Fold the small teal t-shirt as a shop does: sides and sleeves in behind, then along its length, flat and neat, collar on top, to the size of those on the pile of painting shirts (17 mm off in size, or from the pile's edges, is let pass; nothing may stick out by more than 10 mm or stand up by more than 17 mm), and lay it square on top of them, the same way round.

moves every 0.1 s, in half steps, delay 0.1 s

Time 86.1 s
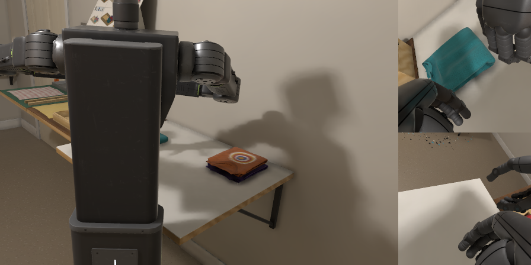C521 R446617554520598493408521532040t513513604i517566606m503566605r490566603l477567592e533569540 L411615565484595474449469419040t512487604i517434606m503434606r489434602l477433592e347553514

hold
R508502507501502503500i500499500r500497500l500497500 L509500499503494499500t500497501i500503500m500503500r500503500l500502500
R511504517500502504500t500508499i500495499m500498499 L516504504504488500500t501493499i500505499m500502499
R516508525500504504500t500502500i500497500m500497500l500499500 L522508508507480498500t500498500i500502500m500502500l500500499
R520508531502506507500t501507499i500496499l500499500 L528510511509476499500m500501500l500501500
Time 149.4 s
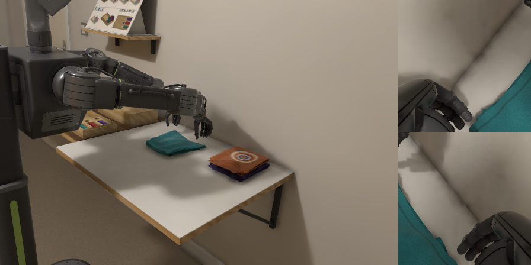C521 R513638597496600494552507585031t513518604i517560605m504561605r490561602l477562592e494573505 L480638630494600496417493445031t512482605i518439606m504440605r489439602l477437592e392564605

R518540532504512495500 L534540523504488495500
R514538525503510497500 L525538518503490497500
R509526516 L515528510503492497500
R503514508503504499500
hold
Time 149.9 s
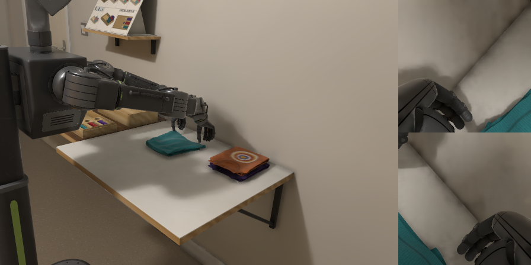C521 R517645603497600496558505581031t513518604i517560605m504561605r490561602l477562592e486579514 L486645635496600497421495439031t512482605i518439606m504440605r489439602l477437592e402574596

hold
hold
L497498497500500500500
hold
hold
hold
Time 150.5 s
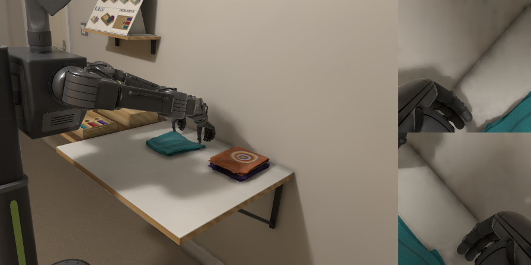C521 R517645603498600497558504581031t513518604i517560605m504561605r490561602l477562592e485579515 L486645635497600498421496439031t512482605i518439606m504440605r489439602l477437592e403575595

hold
R497498497
L495496496
R495498496 L493496495
hold
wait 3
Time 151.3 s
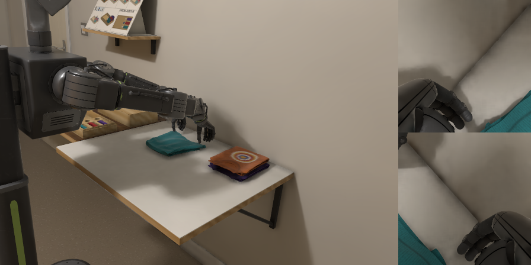C521 R517645603498600497558504581031t513518604i517560605m504561605r490561602l477562592e485579515 L486645635497600498421496439031t512482605i518439606m504440605r489439602l477437592e403575596

R499504497 L494504498
R499512497 L496512499
R497520497 L497520497
R497524497 L497522497
R499524497 L497524497
R499520497 L495522496
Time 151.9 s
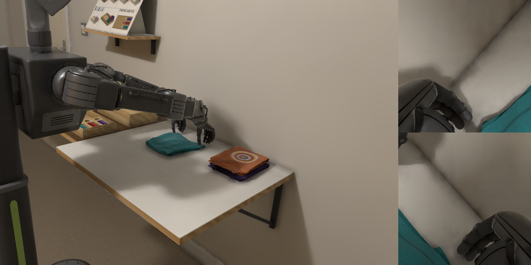C521 R517648603498600497558504581031t513518604i517560605m504561605r490561602l477562592e484581515 L486648635497600497421496439031t512482605i518439606m504440605r489439602l477437592e404577594

R497514497
L495508496
hold
Rt500501500
hold
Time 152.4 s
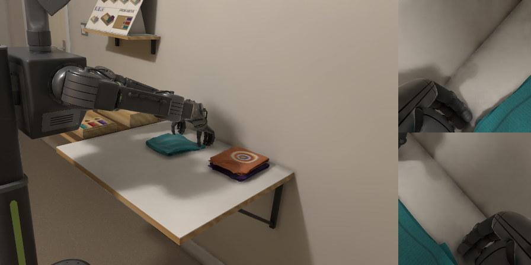C521 R517650603498600497558504581030t512518604i517560605m504561605r490561602l477562592e482582517 L486651635497600498421496439030t512482605i518439606m504440605r489439602l477437592e405580591

hold
Lt500499500
Rt500504500i500497500m500496500r500494500l500496500 Lt500495500i500506500m500505500r500505500l500505500
R497502497 L493500495
R496502494i500497500m500496500r500494500l500496500 L491502495t500495500i500507500m500505500r500505500l500505500
R495502492t500504500i500497500m500496500r500494500l500495500 L490500492t500495500i500507500m500505500r500505500l500505500
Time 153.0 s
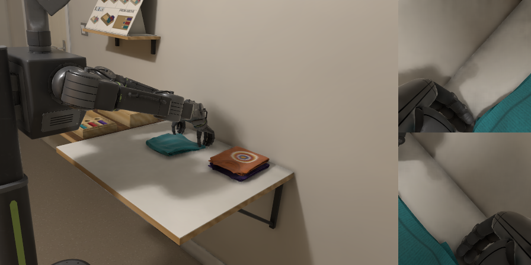C521 R517650603498600497558504581025t512520604i517558605m504558605r490556603l477559592e482582517 L486651635497600498421496439023t512479605i518444606m504444605r489443602l477442592e405580591

R493502489i500497500m500496500r500494500l500495500 L488500491t500495500i500507500m500505500r500505500l500505500
R493502489t501504500i500497500m500496500r500494500l500494500 L488502491t500495500i500507500m500505500r500505500l500505500
R493502489t500503500i500497500m500496500r500494500l500494500e507494494 L488502491t500495500i500507500m500505500r500505500l500505500
R492502488t500503500i500497500m500496500r500494500l500494500 L488502491t500495500i500507500m500505500r500505500l500505500
Rt500503500i500497500m500496500r500494499l501494500 L488502491t500495500i500508499m500505500r500505500l500506500
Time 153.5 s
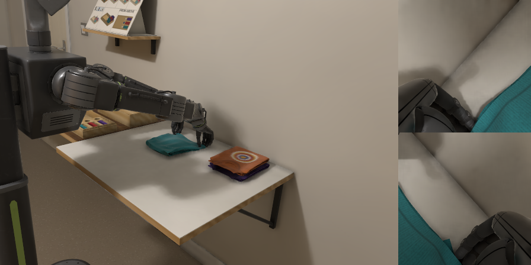C521 R516650601498600497558504581014t512526604i517553605m504552605r490547603l476551592e484582515 L485651634497600498421496438008t513473605i518453606m504451606r489450602l477449592e402578595

R493502491i500497500m500496500r500494499l501493499 L488502491t500494500i500508498m500506500r500506500l500506500
R493502491t500502501i500496500m500496500r500494500l500494499 Lt500494500m500506500r500506500l500506500
Rt500502501i500496500m500495500l500494500 L491502495t500494499m500506499r500506500l500506500
R495502492t500502501i500496500m500495500 L492502493t501490497i499507497m500503498r500505500e497494503
Rt500503500i500496500m500495500 Lt503474489i497516493m500507496e502494501
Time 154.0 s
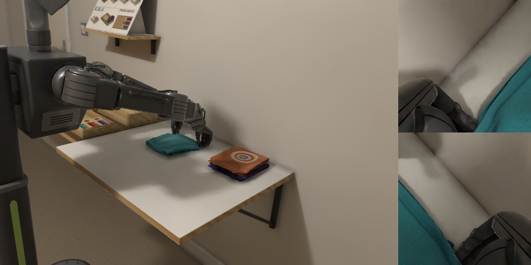C521 R515650600498600497558504581003t512532604i517548605m504545605r489539603l476541592e486581513 L483650633497600498421496439000t512469605i519457606m503458606r489459603l476458592e401577597

Rt500504500i500495500m500495499 Lt506462478i496523488m501511494
Rt500504500i500494500m500494499 Lt507458472i495525485m501511493
Ri500493499m500494499 Lm502511494
R497504497t500500499i500492498m500496499
Rt501511496i499492497m500495497 Lt507461473
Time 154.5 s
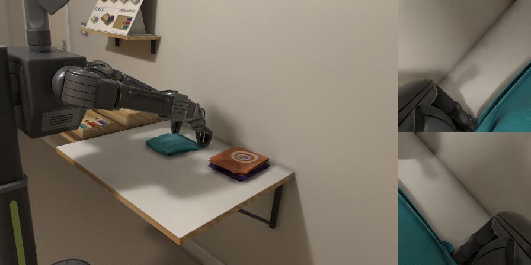C521 R515650600498600497558504581000t512531605i518545606m503543607r490538603l477540592e487581512 L483651633497600498421496439000t512465604i519457606m503461605r489462603l476460592e401575597

Rt503528488i498485494m501491495 Lt507462474
Rt506540477i498478488m502487492 Lt508464475
Rt506542473i496476487m502486492
Rt506542472m502484491
Rt506540473i496475486
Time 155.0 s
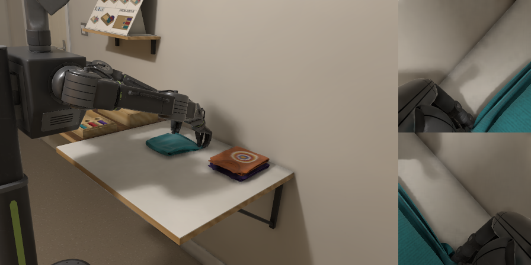C521 R514650600498600497558504581000t512535604i518544606m502543607r490538603l477540592e487581512 L483651633497600498421496439000t511461603i519457606m503461605r489462603l476460592e401575597

R496498494 L493496495
R490486488501500498500 L487484489e480486518
R482472478 L479470481503500499500e468470533
R476458472503500497500 L473456475503500497500e459458540
R470446467 L469444469
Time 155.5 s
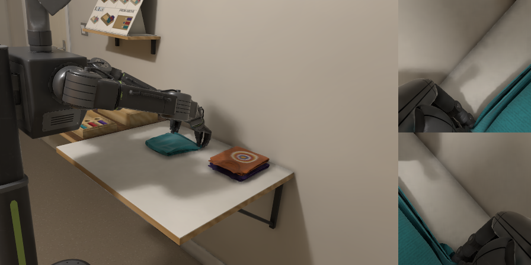C521 R513648598498600497559503581000t512536604i518543606m503543607r490538603l477540592e489579510 L482648631497600498421497438000t511460603i520457606m503461605r489462603l476460592e398573600

R465440463503500497500 L463440462501500496500
R462436460503500497500 L460434459501500496500
R459432457505500498500t508538474 L456432458501500496500t507467476
R463440462e526462460 L463440462501500496500
R476458474e515476478 L473458475
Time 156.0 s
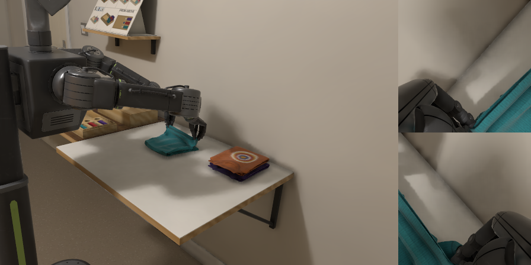C521 R507637592501600501559499581000t511537604i518543606m503544607r490538603l477540592e496573500 L475637625500600500421500438000t511460603i520456606m503461605r489462603l476460592e388562607

hold
hold
L496498499500500500500
hold
L497498497
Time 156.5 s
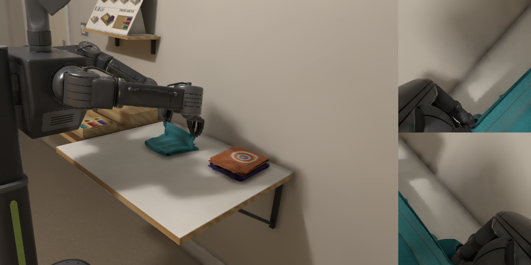C521 R505633589501600501559499581000t511537604i518543606m503544607r490538603l477540592e498570496 L473633622501600500421501438000t511460602i520456606m503461605r489462603l476460592e385558609

hold
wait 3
L500500500
R498498499
L500500500
hold
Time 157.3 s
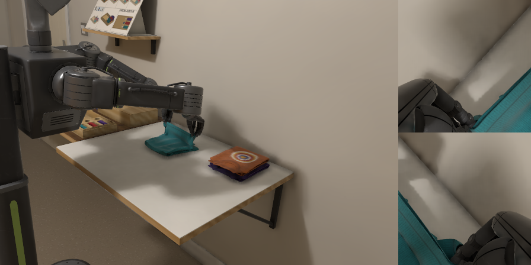C521 R505633589500600501559499581000t511537604i518543606m503544607r490538603l477540592e498570496 L473633622501600501421501438000t511460602i520457606m503461605r489462603l476460592e385558609

hold
R483476483501500498500 L483476483501500498500
R468452466503500497500 L468452466503500497500e468460511
R454430451506500496500 L452430452504500495500
R445420443506500496500 L443420442504500495500
R440418437506500496500 L439418436504500495500
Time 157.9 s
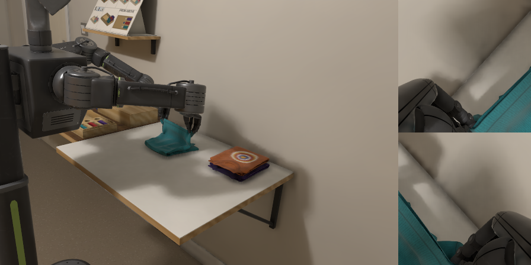C521 R500626585502600503559496581000t511537604i518543606m503544607r490538603l477540592e500567492 L469627618503600502421503439000t511460602i520457606m503461605r489462603l476460592e381554611

R437418436506500496500e515460450 L436418433504500495500e459468508
R432422430 L432420430504500495500e441452508
R428426426503500497500 L428424426504500495500e443450504
R421436419504500495500e508460456 L421436419504502495500e445456503
R422450417506500496500e504448461 L420450418504502495500e450468502
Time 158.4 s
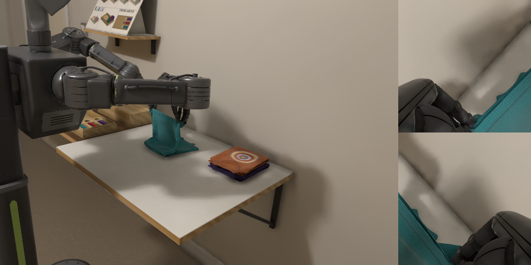C521 R488612572505600507559491581000t510537604i518542606m503544607r490538603l477540592e503560482 L456611605507600506422509438000t511460602i520457606m503461605r489462603l476460592e369544613

R440468437e501454475 L438468438
L463482462501500498500
R485494484
hold
hold
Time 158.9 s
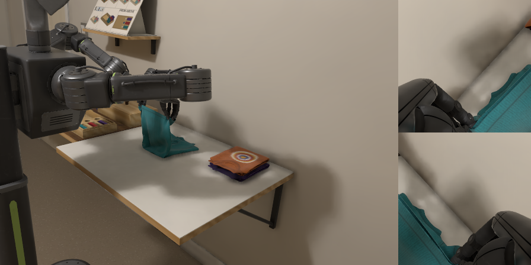C521 R479606563507599510559488580000t510537604i518542606m503544607r490538603l477540592e504553477 L447606596509599507422511439000t511460602i520457606m503461605r489462603l476460592e362540614

R497498497
hold
hold
hold
R496498499
hold
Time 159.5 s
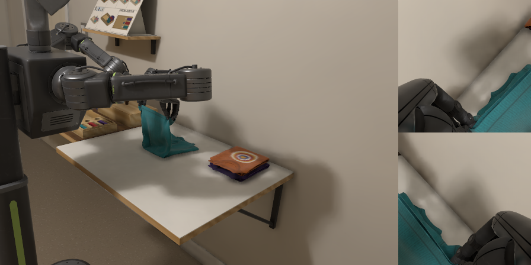C521 R479606563506599509559489580000t510537604i518542606m503544607r490538603l477540592e504553477 L447606596508599507422511439000t511460602i520457606m503461605r489462603l476460592e362540614

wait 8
L498500499
R499500497
Re499496502 Le504498501
Re501492503 Le506494502
Re500488504 Le507490503
Re500488504 Le509490504
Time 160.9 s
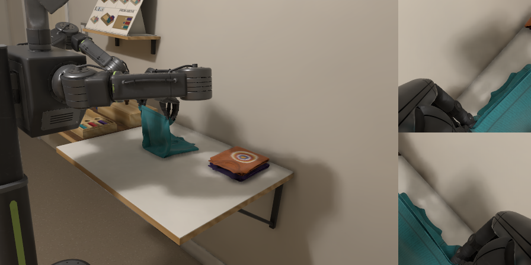C521 R479606563507599509559489580000t510537604i518542606m503544607r490538603l477540592e504552477 L447606596508599507422511439000t511460602i520457606m503461605r489462603l476460592e362540614

Re500486506 L499502497e511488504
Re500482506 Le511486504
Re499480508 Le514482503
Re499478508 Le514482503
Re499478508 Le514480503
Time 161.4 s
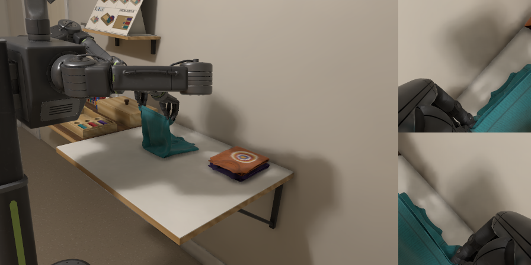C521 R479606563506599509558489580000t510537604i518542606m503544607r490538603l477540592e504549478 L447607596508599507422511439000t511460602i520457606m503461605r489462603l476460592e364537614

Re499478508 Le514482503
R498500499e499478508 Le511480504
Re496476509 Le512480502
Re496474509 Le513480500
Re497476507 Le513482500
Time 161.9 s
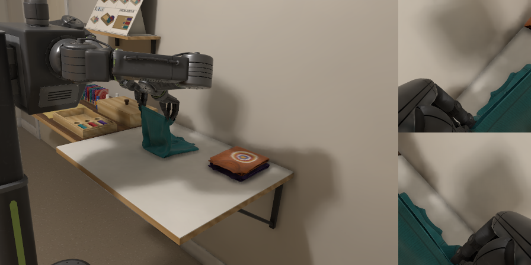C521 R479607563506599509558489580000t510537604i518542606m503544607r490538603l477540592e504544479 L447607596508599507422511439000t511460602i520457606m503461605r489462603l476460592e367533615

Re495478507 Le511482500
Re495476507 Le511482498
Re495474509 L496498499e511480498
Re495474509 Le512480496
Re495474509 Le512480496
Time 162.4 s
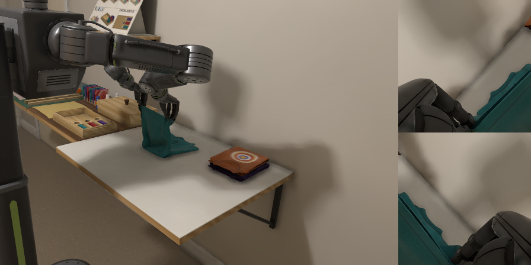C521 R479607563506599509559489580000t510537604i518542606m503544607r490538603l477540592e503540481 L447607596508599507422511439000t511460602i520457606m503461605r489462603l476460592e369529615

R499498497e493478506 Le510482495
Re493484506
Re496486505 L498496499e508488497
Re496488505 Le505492498
R496496499
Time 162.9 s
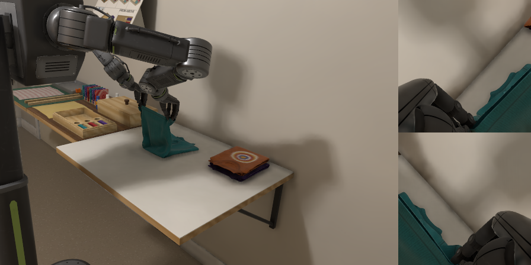C521 R479607563507599509559489580000t510537604i518542606m503544607r490538603l477540592e502536482 L447607596508599507421511439000t511460602i520457606m503461605r489462603l476460592e371526614

hold
hold
hold
R490492488501500498500 L490492488501500498500
R479488477503500497500 L479486477503500497500
R467484464504498495500 L467482464504500495500
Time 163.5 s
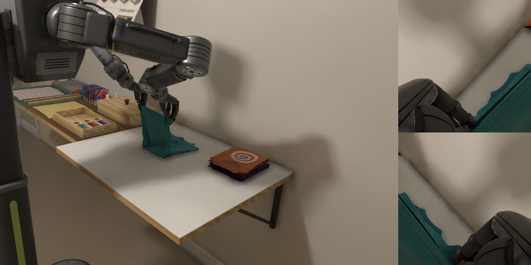C521 R479606563507599509558489580000t510537604i518542606m503544607r490538603l477540592e501535482 L447606596508599507422511439000t511460602i520457606m503461605r489462603l476460592e371525614

R459484457506498496500 L459482457505500493500e486502503
R454490453506500496500 L454488451505500493500
R451498449506500496500 L452496446505500493500
R448512446506500496500e495524490 L448512444505500493500
R448526446506500496500 L446524444
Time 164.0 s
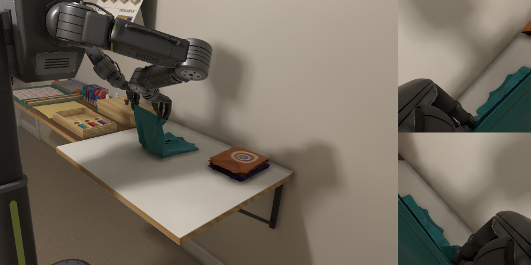C521 R471604555510599513558484580000t510537604i518542606m503544607r490538603l477540592e502537478 L440604588512599510422516439000t511460602i520457606m503461605r489462603l476460592e368527615

R451534449 L451532449504500495500
R455538455503500497500 L456536453502500494500
R457538460503500499500e474580456 L464538452e439612479
R461544462505500498500e457610422 L463544456502500494500e380664455
R462552458506500496500i497477487e447616409 L457552462504498495500e362672440
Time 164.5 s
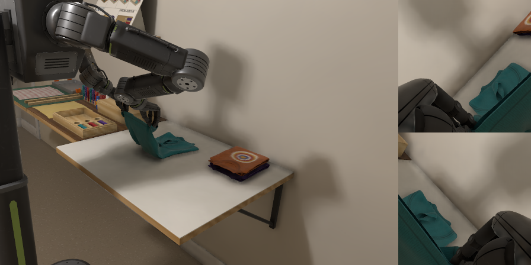C521 R462610546512598516557480580000t510538603i518542605m503544607r490538603l477540592e499545476 L432610578516598512423520440000t511460602i520457606m503461605r489462603l476460592e366537613

R460560453e446598422 L449560466506498496500e380640433
R459566450507500494500e447580435 L448568463507498494500e408606433
R458572452e445572441 L452572458507500494500e425586433
R459574455506500496500e441566441 L454576457e434574432
R459574457e437562440 L456576458504500495500e438566432
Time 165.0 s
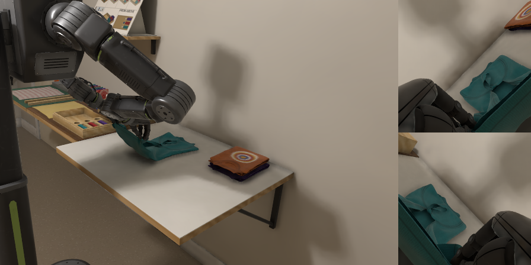C521 R455621538514597519557476579000t510538603i518542605m503544608r490538603l477540592e489564461 L423621570519597514424523440000t511460602i520457606m503461605r489462603l476460592e345564601

R459572457503500497500e435556441 L458574458e441558431
R462570460e435550446 L460572459e446550433
R465568461e439542451 L463570462e454542436
R468566465e443534457 L466566466e459536440
R471562468e448530463 L471562470e464532444
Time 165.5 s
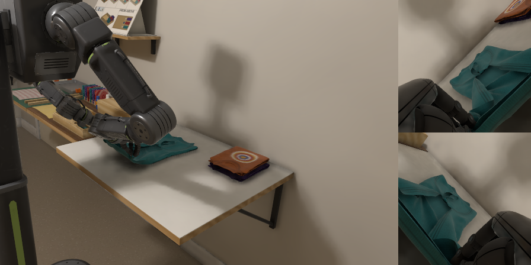C521 R447636530515597521556474578000t510538603i518542605m503544608r490538603l477540592e477575451 L416636562521597516424526440000t511460602i520457606m503461605r489462603l476460592e334576588

R474558473e453526472 L474558473e472526451
R477552476 L477552476
R482542480 L481542482
L487526489
R494512493 L494512493
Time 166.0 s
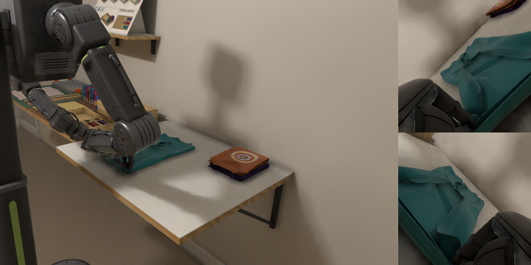C521 R443647525516597521556474578000t510538603i518542605m503544608r490538603l477540592e469580445 L411647557521597516424526440000t511459602i520457606m503461605r489462603l476460592e329581579

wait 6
R500500500
hold
hold
Rt508533478i497480489m502485491r500501500l500502500 Lt506471480i495524487m502508494r500499500l500499500
Rt505516491i499494496m501497496r499509501l498508501 Lt503488493i497510495m500498498r499491501l499493501
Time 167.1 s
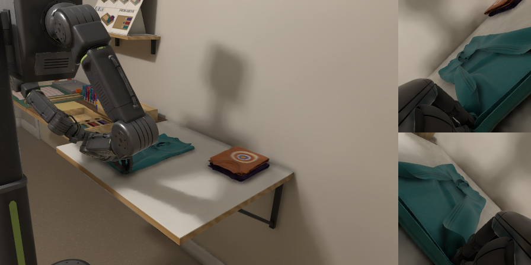C521 R442649525516597521556474578000t510538603i518542605m503544608r490538603l477540592e468580445 L411648557521597516424526440000t511459602i520457606m503461605r489462603l476460592e329581579

Rt503491500i500512501m501509498r499517501l498516501 Lt501513501i499492499m500485500r499482500l499485501
Rt503480502i500517501m501515498r500518500l500520500 Lt502523502i499485500m501481501r500483500l500480500
Rt503477502i499519500m501514498r501511499 Lt502527503i499483499m501483501l501486499
Ri499511499r501508499l501507499 Lm502488500r501493499
Rt500495500i500504499m500503500l501503499 Lt500505500i499496499m501495500l501497499
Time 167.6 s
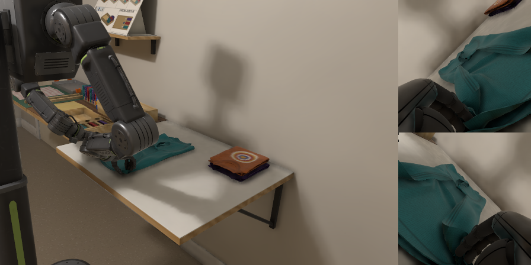C521 R442649525516597521556474578027t513520604i518560606m504560605r489557603l476561592e468580445 L410648557521597516424526440027t513481604i518440605m503442605r489443603l476440592e329581579

Lm500499500r500497500
Ri500499500 Li500502500
Rt500501500 Ll500499500
Lt500499501
hold
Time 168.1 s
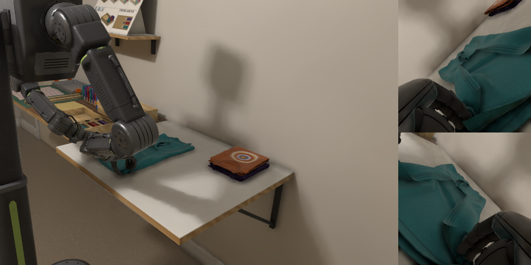C521 R442649525516597521556474578030t513518604i517561605m504561605r490561602l477563592e468580445 L410648557521597516424526440030t513483604i518440605m503440605r489439602l477437592e329581579

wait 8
R497482497 L495482496
R494464493e501492481 L494466493e482494497
R493446491e497490469 L490446492e470492495
R495434492500500500500e493488461 L491434495e461490490
R498424493497496501500e491486456 L492424499499504502500e457488490
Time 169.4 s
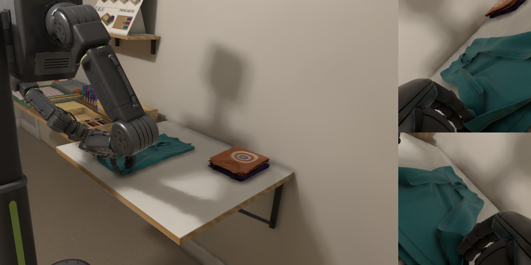C521 R442645524515597521556474578030t513518604i517561605m504561605r490561602l477563592e468580443 L410644556521597516424526440030t513482605i518440605m503440605r489439602l477437592e327581578

R506418496495494502500e495482456 L496418505498506506500e457484490
R516414502492492503500e511476466 L499416515497508507500
R526412505490490505500e530468482 L504414523494510511500
R536414512489486507500 L509414533493514512500
R541416516486484508500 L512414541491516514500
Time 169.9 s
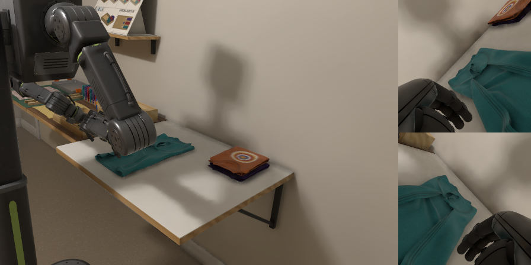C521 R443629523513598517554479581030t513518604i517561605m504561605r490561602l477563592e469576436 L409629557517598513421522443030t513482605i518440605m503440605r489439602l477437592e320577579

R547418518484482509500 L513418545490518515500
R549422518483482511500 L514422548489520517500
R551426519483480511500 L516426549489520517500
R548432520484482509500 L515432546492518516500e525446565
R544440519485482507500e557444526 L514440542492516514500e525448559
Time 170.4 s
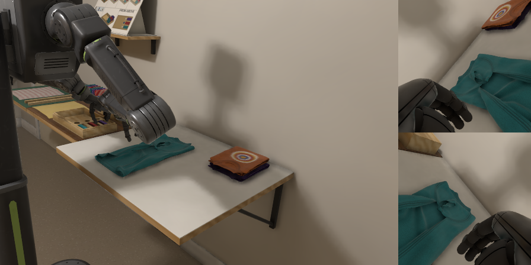C521 R452614527505600508545490589030t513518604i517561605m504561605r490561602l477563592e480567438 L412614566508600505413510451030t513482605i518440605m503440605r489439602l477437592e321568590

R537448514486486508500e549450523 L513448535493514512500
R524464509492490505500e535462515 L508464524495510509500
hold
hold
R501496498 L498496499
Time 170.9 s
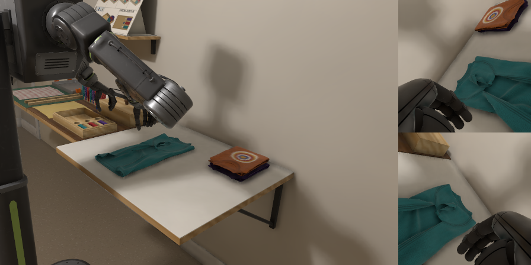C521 R459605529500600500537500593030t513518604i517561605m504561605r490561602l477563592e488558442 L414605573500600500409501459030t513482605i518440605m503440605r489439602l477437592e325561599

hold
hold
hold
hold
R507496511 L512496507500508500500
R514494525500502500500 L527494519500514500500
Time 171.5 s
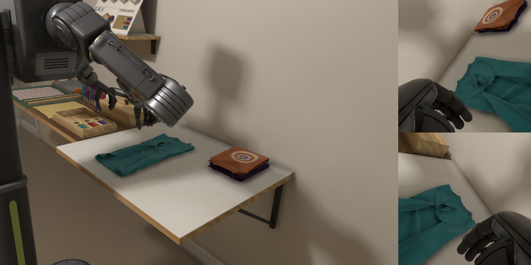C521 R459605529500600500537500593030t513518604i517561605m504561605r490561602l477563592e489558442 L414604573500600500409500459030t513482605i518440605m503440605r489439602l477437592e325560599

R525490541500504500500 L544492530500522500500
R532490551500506500500 L554490538500528500500
R538488559500506500500 L565486544500532500500
R540486564500506500500 L570484548500536500500
R544484570500506500500 L575482552498540499500
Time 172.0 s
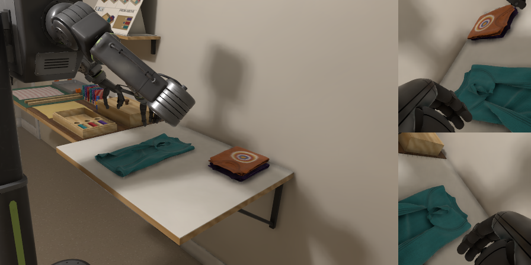C521 R464603537500600500539500592030t513518604i517561605m504561605r490561602l477563592e490559448 L422603578500600500404500472030t513482605i518440605m503440605r489439602l477437592e330558602

R545482573500508500500 L580482554499542497500
R548480576501508498500 L583480557499542497500
R549480578501508498500 L587480558501544498500
R551480581501508498500e507498571 L588480561501544498500
R551482581503508499500e507494573 L588480561501544498500
